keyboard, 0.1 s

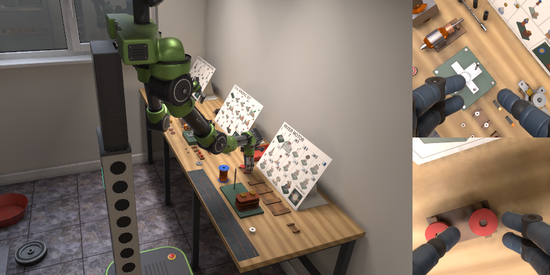R 258 1035 1626, 0 100 0, 14 0 -99, 41, tips 0 -30 145, 12 28 147, -12 28 147. L -30 789 1971, 21 91 37, 92 -5 -40, 32, tips 0 25 145, 12 -24 147, -12 -24 147. Base. Camera 1074, 1 47 88, 100 -3 0

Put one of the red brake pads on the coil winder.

R> d1 f6 L> x1
